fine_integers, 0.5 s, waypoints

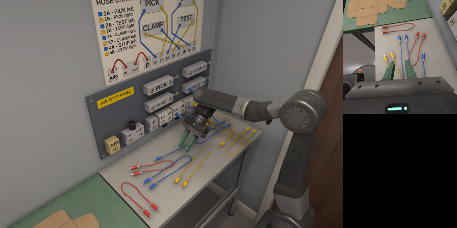R 513 90 131, 5 62 -78, 100 -8 0, 29. Base. Camera 33 640 804, 58 -58 -57, -70 -71 0
51261,8969,13070,-19140,-17741,-6681,2853,0,0,0

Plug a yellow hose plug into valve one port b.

48339,16022,5500,-15528,-20364,-5389,2853,25,-1,2
